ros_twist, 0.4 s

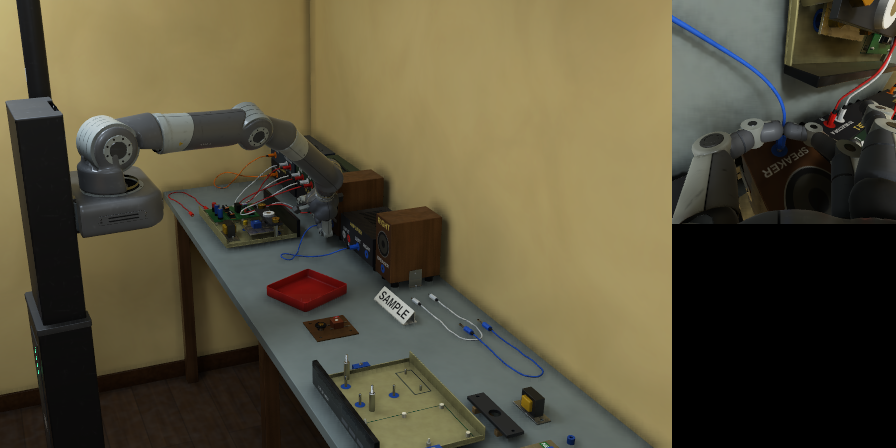R 777 390 849, 16 58 -80, 0 81 59, 0, tips 0 -13 159, 30 104 171, 0 9 160, -30 104 172. Base. Camera -303 -1992 1860, 40 84 -36, 90 -43 0

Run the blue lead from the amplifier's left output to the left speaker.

twist: {linear: {x: 0.022, y: -0.002, z: 0.001}, angular: {x: -0.01, y: -0.01, z: 0.00}}
gripper: {position: 0.000}
thumb: {thumb_x: 0.000, thumb_y: 0.000, thumb_z: 0.000}
index: {index_x: 0.000, index_y: 0.000, index_z: 0.000}
middle: {middle_x: 0.000, middle_y: 0.000, middle_z: 0.000}
ring: {ring_x: 0.000, ring_y: 0.000, ring_z: 0.000}
cmd_vel: {linear: {x: 0.000, y: 0.000}, angular: {z: 0.000}}
